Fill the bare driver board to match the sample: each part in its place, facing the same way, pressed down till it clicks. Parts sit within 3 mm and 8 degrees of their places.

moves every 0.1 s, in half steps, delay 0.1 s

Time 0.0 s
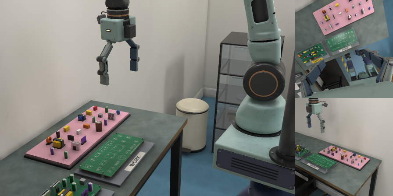C523 R479589500500600500553500585138e560491480

hold
B505499500
B518498500
B532497500
B538496500
B532496500
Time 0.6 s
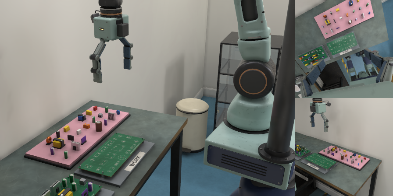C523 R470589507500600500553500585138e551491487

B518498500
hold
hold
hold
hold
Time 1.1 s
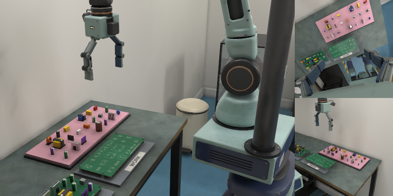C523 R467589510501600500553500585138e548491490

hold
R497504494
R492510485
R480524466500498500500
R468540445500496500500
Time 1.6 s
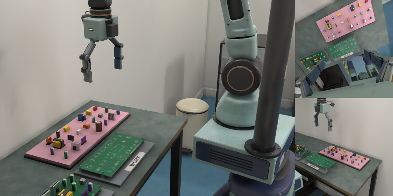C523 R465592506501600500553500585138e546492490

R455554424500496500500
R448562409500494500500
R445566405500494502500
R445566403500494502500
R445566405498494502500
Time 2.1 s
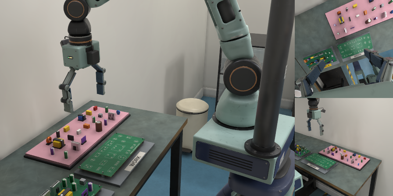C523 R451608483501600501548499588138e529498488

R445566403498494502500
R445566405500494502500
R445566403498494502500
R445566405498494502500
R448564409
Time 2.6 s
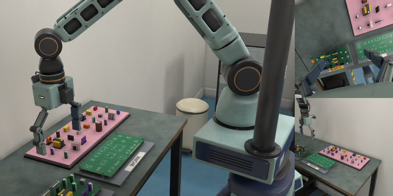C523 R436627457501600500543499590138e508511479

R453558419498496502500
R461546434498496504500
R475528456498496504500
R488512479
R495504494
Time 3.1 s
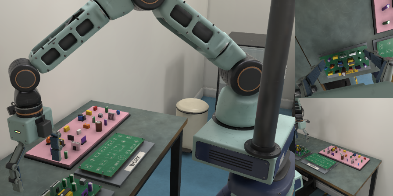C523 R428637441500600500541500591138e498523471

hold
R498500502500500500500
hold
R500500500
hold
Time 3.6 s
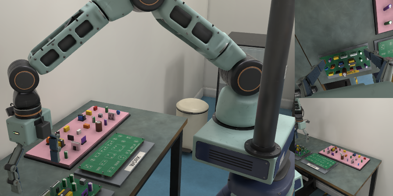C523 R428638441500600500541500591138e498523471

hold
R499500508500500500460
R499500524500500500460
R494500557500500500460
R492500591500500500460
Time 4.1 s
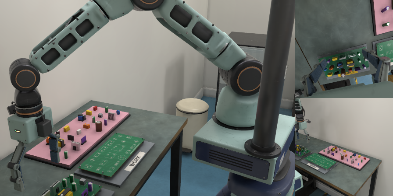C523 R427638445500600500541500591123e498523472

R491500620500500500460
R491500634500500500460
R491500638500500500460
R491500636500500500472
R491500638
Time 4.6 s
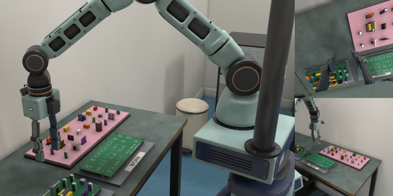C523 R425637482500600499540501592045e499521491

R491502636
R491506624
R491510604502498500500
R496514569
R498510534
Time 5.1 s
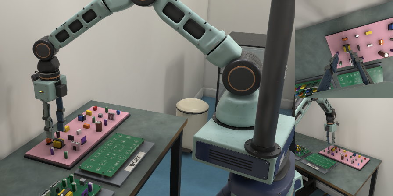C523 R423639511500600499540500592045e499524503

R499504510
R498502502
hold
hold
hold
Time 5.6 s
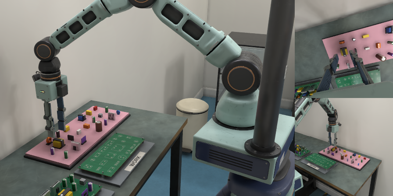C523 R422640514500600500540500592045e498526505

hold
R500514500
R500532500
R502546502
R502548500
R500536500
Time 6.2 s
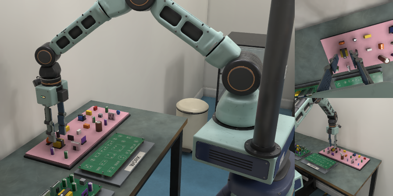C523 R422646514500600500540500592045e496529505

R500520500
R500508500
R500502500
hold
R500500500500500500460
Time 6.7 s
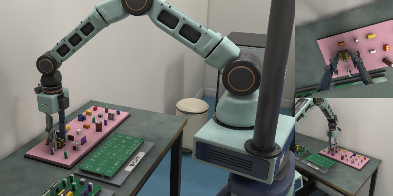C523 R422652514500600500540500592045e494531506

R500500500500500500460
R500500500500500500460
R500500500500500500465
hold
hold
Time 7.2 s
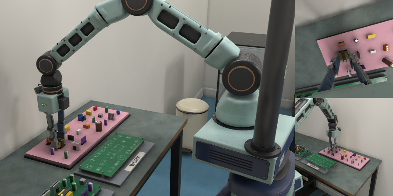C523 R423652514500600500540500592029e494531506

hold
hold
hold
hold
hold
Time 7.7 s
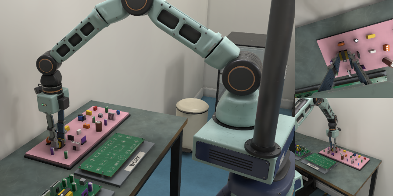C523 R423652514500600500540500592029e494531506

hold
hold
hold
hold
hold
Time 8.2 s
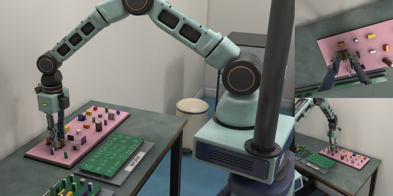C523 R423652514500600500540500592029e494531506

hold
hold
hold
hold
hold
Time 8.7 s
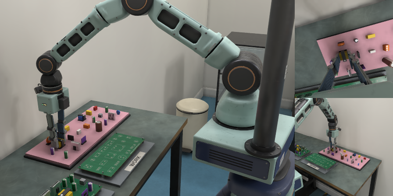C523 R423651514500600500540500592029e494531506

R500500500
R500498500
hold
R500496500
hold
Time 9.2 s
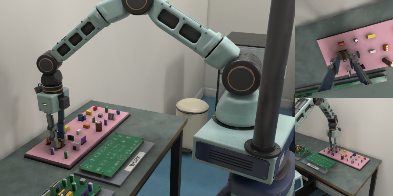C523 R423651514500600499540501592029e495531506

hold
hold
R498496498
hold
hold
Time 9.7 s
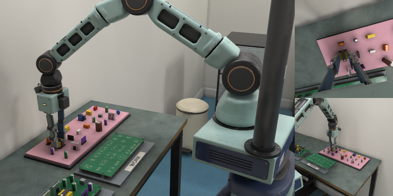C523 R423651514500600500540500592029e495531506

hold
hold
hold
R498496500
hold
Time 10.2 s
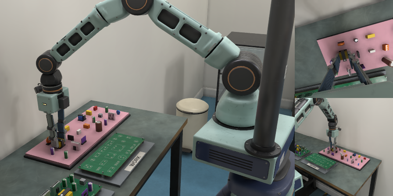C523 R423651514501600501540499592029e495531506

R498494500
hold
hold
R498492500
hold
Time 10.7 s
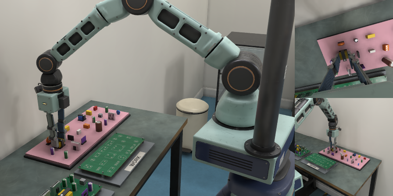C523 R423651514500600499540500592029e495531506

R498490500
hold
hold
R498488500
hold
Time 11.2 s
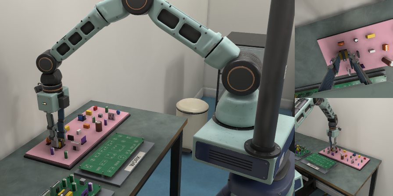C523 R423651514501600500540500592029e495531506

R498488500
R498486500
hold
hold
R498494500
